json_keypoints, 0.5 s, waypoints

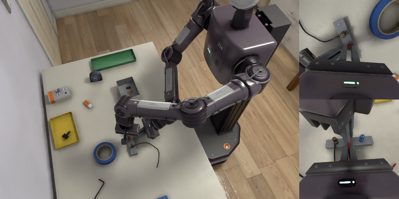R 577 165 28, 82 3 -57, 4 -100 0, 5. L 613 167 48, 0 0 -100, 91 -42 0, 13. Base. Camera 628 682 1199, -13 -52 -85, -96 28 -2
{"right": {"points": [479.0, 161.6, 97.1, 576.6, 178.0, 28.1, 577.6, 152.8, 28.1]}, "left": {"points": [613.0, 166.4, 167.7, 627.9, 159.9, 47.7, 598.3, 173.6, 47.7]}, "base": [0.0, 0.0, 0.000]}

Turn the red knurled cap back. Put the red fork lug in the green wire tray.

{"right": {"points": [479.4, 161.7, 96.9, 577.2, 175.4, 27.9, 577.9, 155.4, 28.0]}, "left": {"points": [612.5, 166.5, 167.7, 620.5, 172.7, 47.7, 603.8, 161.0, 47.7]}, "base": [0.0, 0.1, 0.000]}
